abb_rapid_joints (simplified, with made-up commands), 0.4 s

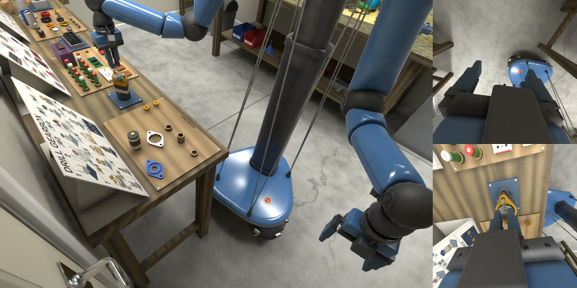R joints 50 18 90 0 -108 51, 379 -568 961, 1 0 -100, -98 19 -1, 15. L joints 25 14 90 0 -104 -25, 476 404 924, 0 0 -100, 0 -100 0, 94. Torso joints 788. Base. Camera 832 242 1484, -56 -36 -75, -61 79 7
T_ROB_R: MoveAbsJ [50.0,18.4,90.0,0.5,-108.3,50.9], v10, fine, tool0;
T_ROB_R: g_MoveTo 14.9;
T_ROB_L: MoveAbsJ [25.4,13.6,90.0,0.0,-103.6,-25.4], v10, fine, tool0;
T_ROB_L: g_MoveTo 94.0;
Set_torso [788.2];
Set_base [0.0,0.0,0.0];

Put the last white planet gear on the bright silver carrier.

T_ROB_R: MoveAbsJ [49.4,17.7,87.5,-0.1,-105.0,51.3], v50, fine, tool0;
T_ROB_R: g_MoveTo 6.1;
T_ROB_L: MoveAbsJ [25.4,13.6,89.9,0.0,-103.6,-25.4], v10, fine, tool0;
